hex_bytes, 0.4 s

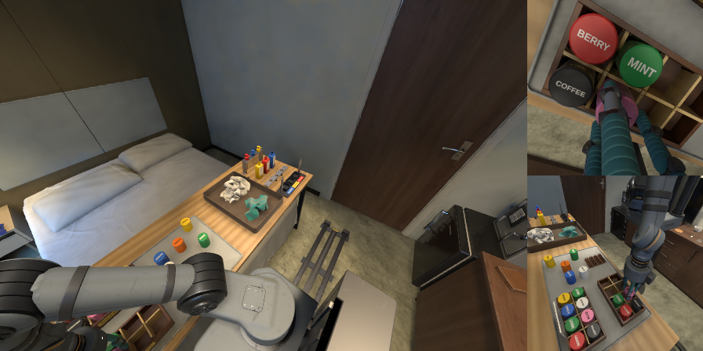R -480 814 49, 0 100 0, -55 0 83, 50. Base. Camera 910, 0 65 76, 100 0 0

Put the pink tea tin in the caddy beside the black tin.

7FD8028BD800800800AE3800800800
